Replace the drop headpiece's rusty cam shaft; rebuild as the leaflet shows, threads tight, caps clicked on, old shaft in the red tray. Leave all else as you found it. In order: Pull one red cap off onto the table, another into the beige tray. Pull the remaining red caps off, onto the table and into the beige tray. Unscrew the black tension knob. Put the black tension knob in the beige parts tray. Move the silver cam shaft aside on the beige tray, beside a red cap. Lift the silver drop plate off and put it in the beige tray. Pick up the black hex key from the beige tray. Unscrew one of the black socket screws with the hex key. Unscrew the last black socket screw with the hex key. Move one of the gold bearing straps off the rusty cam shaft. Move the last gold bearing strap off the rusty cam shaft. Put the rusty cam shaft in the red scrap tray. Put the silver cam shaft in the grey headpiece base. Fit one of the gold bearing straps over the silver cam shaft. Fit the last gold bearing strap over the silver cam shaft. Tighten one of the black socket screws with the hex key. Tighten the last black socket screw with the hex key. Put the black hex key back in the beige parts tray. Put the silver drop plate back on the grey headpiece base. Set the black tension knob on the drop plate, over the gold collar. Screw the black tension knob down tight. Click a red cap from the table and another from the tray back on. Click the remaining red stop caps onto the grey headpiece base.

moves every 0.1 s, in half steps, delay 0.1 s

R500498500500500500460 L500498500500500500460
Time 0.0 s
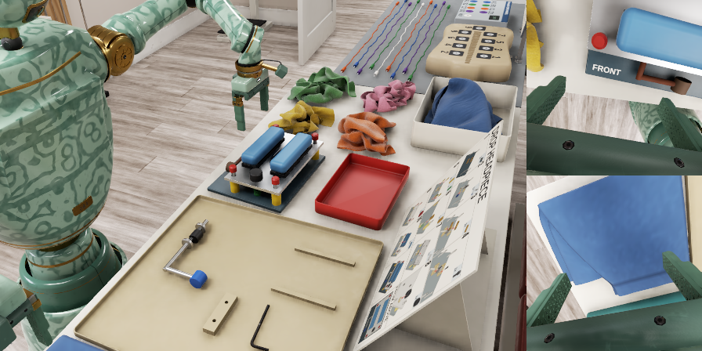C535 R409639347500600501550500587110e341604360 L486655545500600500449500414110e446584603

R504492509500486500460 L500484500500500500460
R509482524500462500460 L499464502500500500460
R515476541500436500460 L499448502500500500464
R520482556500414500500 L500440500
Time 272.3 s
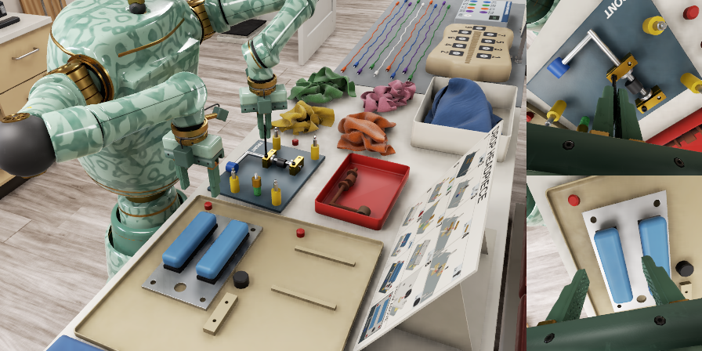C535 R459650459500600500590500456064e406588409 L493656522500600499600500500005e523582585

L501498503503546499500
L501498503502546501500
L501498503502542501500
L501498503501526498500
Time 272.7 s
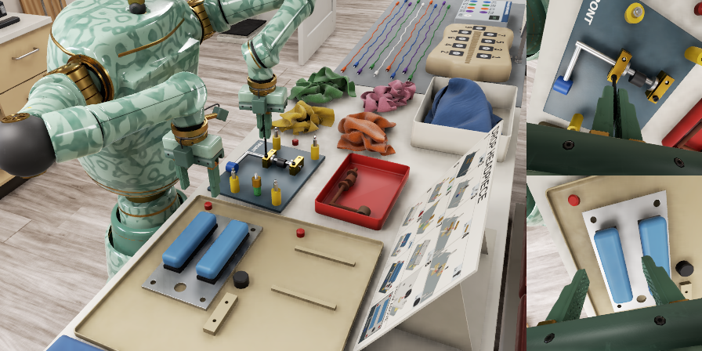C535 R459650459500600500590500456064e406588409 L493656522499600499594500467005e523581585

hold
hold
L501498503502518501500
L501498503502538501500
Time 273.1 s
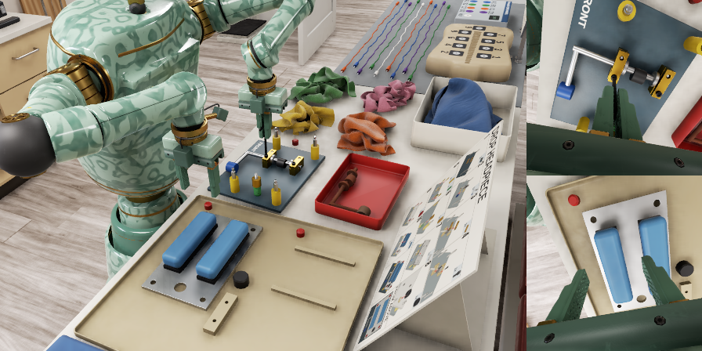C535 R459650459500600500590500456064e406588409 L493656522500600499591500458005e523580585

L501498503501546498500
L501498503501546498500
L501498503503546499500
L501498503503546499500
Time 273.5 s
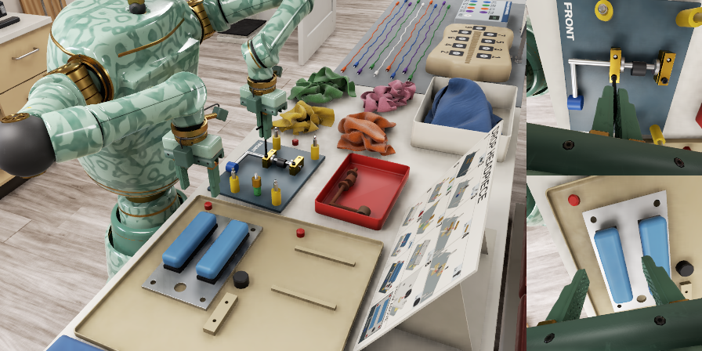C535 R459650459500600500590500456064e406588409 L493656522500600499571500430005e522579585

L501498503503546499500
L501498503502546501500
L502498501502546501500
L501498503501546498500
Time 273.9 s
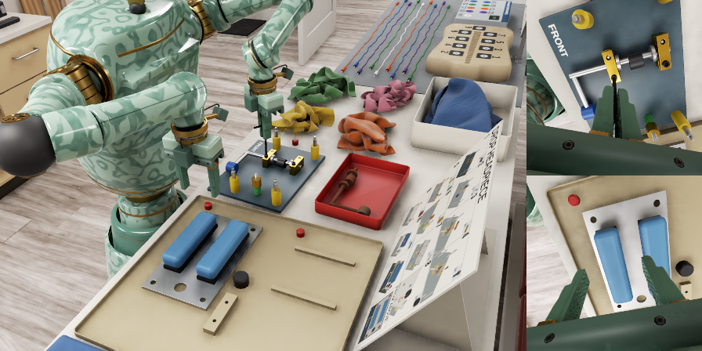C535 R459650459500600500590500456064e406588409 L493656522499600500543500410005e522578585

L499498502501546498500
L499498502501546498500
L502498501502546501500
L502498501502546501500
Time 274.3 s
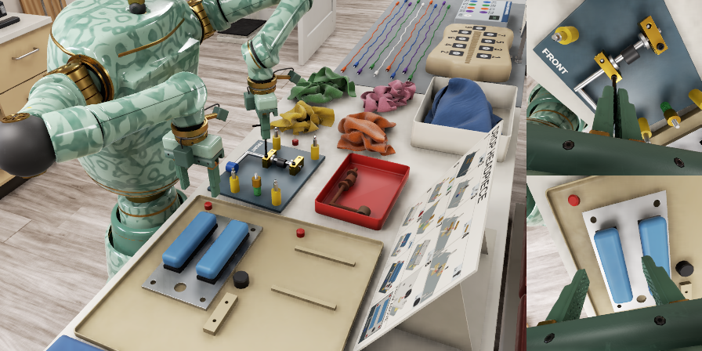C535 R459650459500600500590500456064e406588409 L493656522500600500510500400005e522577584

L499498502500546500500
L499498502501546498500
L499498502503546499500
L499498502502546501500
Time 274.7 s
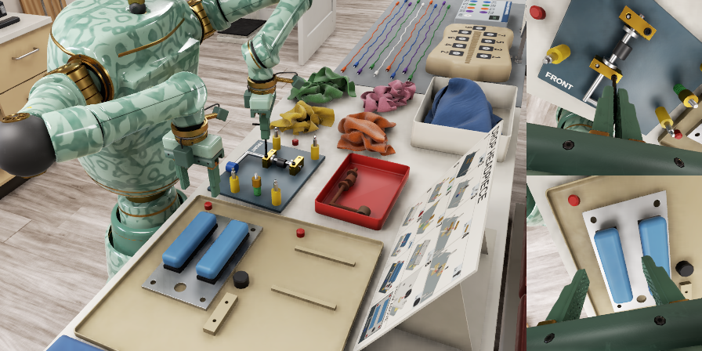C535 R459650459500600500590500456064e406588409 L493656522500600500475500403005e521576583

L499498502500546500500
L499498502500546500500
L499498502502548501500
L499498502503546499500
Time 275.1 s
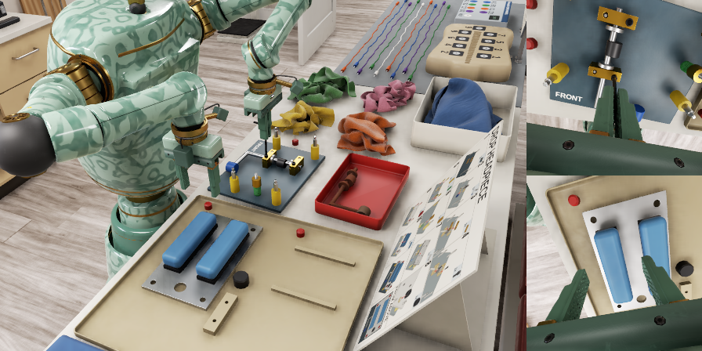C535 R459650459500600500590500456064e406588409 L493656522500600499444499417005e521575583

L499498502503546499500
L499498502502546501500
L499498502502548501500
L499498502500546500500
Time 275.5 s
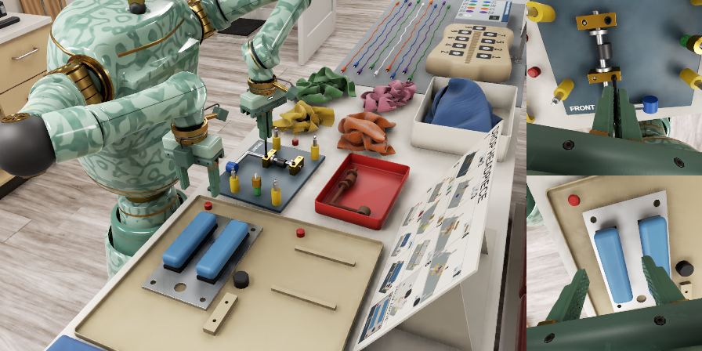C535 R459650459500600500590500456064e406588409 L493656521500600500419500442005e520574583

L499498502500546500500
L499498502502546501500
L499498502503546499500
L499498502501544498500e494488494
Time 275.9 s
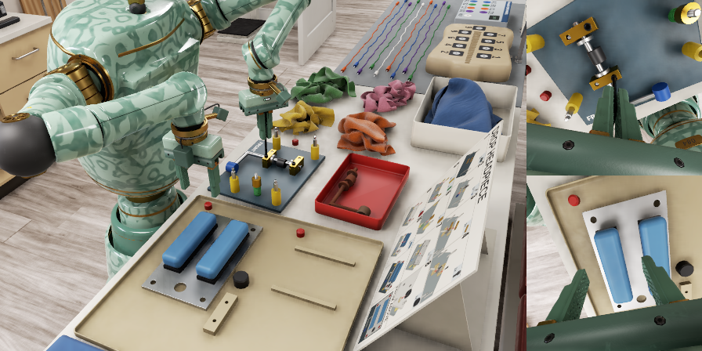C535 R459650459500600500590500456064e406588409 L493656521500600500404500473005e520573582

L498498503501528498500
L501498503
hold
hold
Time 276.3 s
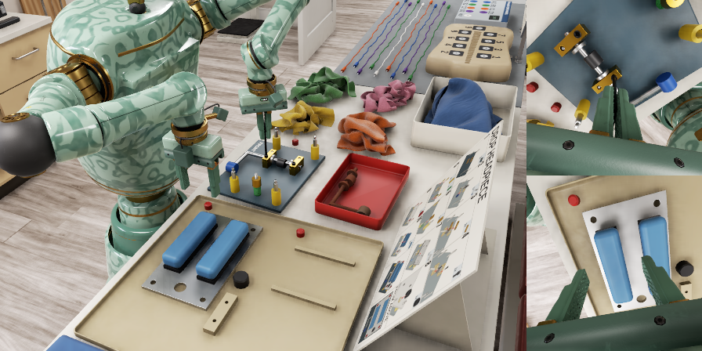C535 R458650459500600500590500456064e406588409 L493656521500600500401500485005e520572582

L501494503
L501490503501490498500
L501492503501450498500
L499498502501406498500
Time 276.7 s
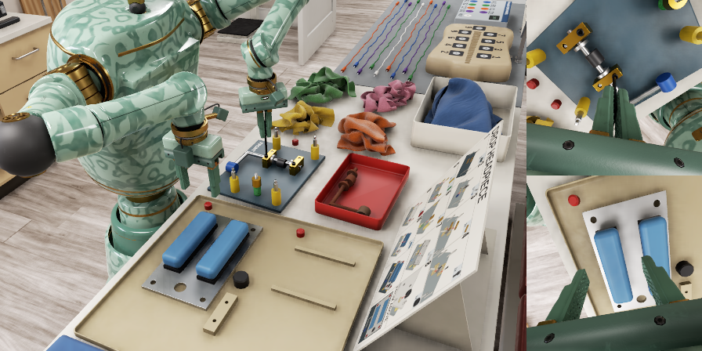C535 R459650459500600500590500456064e406588409 L493655522501600500404501471005e519572582

L500500500500384500500
L502498501498382499500
L501498503499380497500
L499500502499380497500e503508502
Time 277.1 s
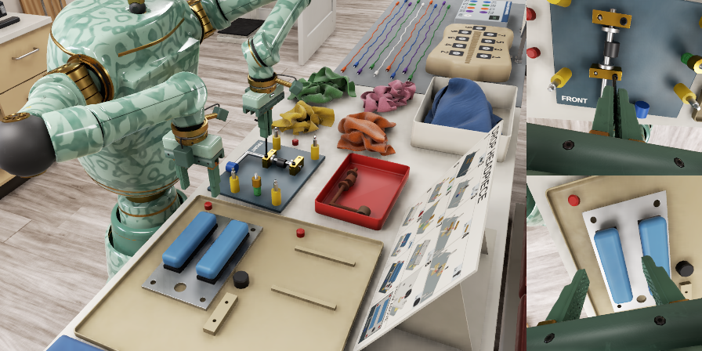C535 R459650459500600500590500456064e406588409 L494655522500600500461500408005e521574584

L499500502498380499500
L499498502498382499500
L499498502501382498500
L499500502501380498500e503506502
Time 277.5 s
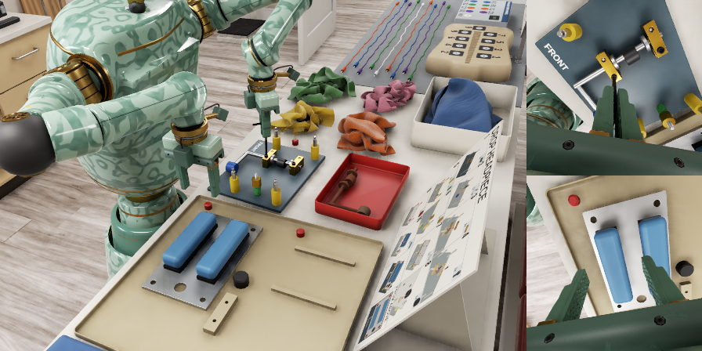C535 R459650459500600500590500456064e406588409 L494655522500600500546500411005e522577584

L497500501499380497500
L496498502499380497500
L499498502498380499500
L499500502500380500500
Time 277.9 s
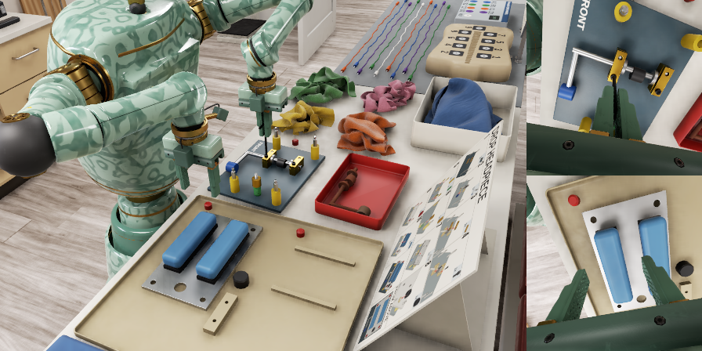C535 R458650459500600500590500456064e406588409 L493655522500600500598500480005e523579585

L497500501501380498500
L498498499501380498500
L497498501499380497500
L497500501499380497500
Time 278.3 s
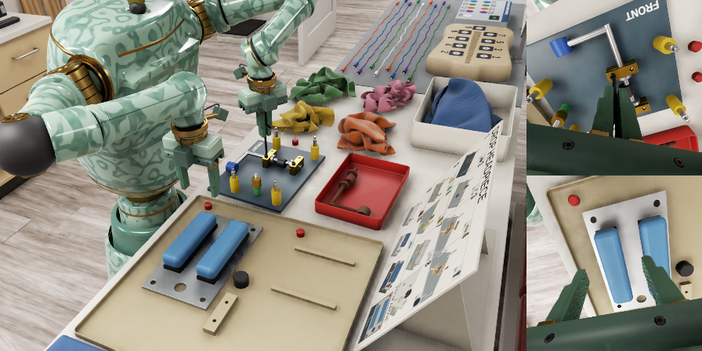C535 R459650459500600500590500456064e406588409 L493655522500600500578500563005e524584586

L498500499501380498500
L498500499501380498500
L498500499501380498500e502516497
L498498499501382498500
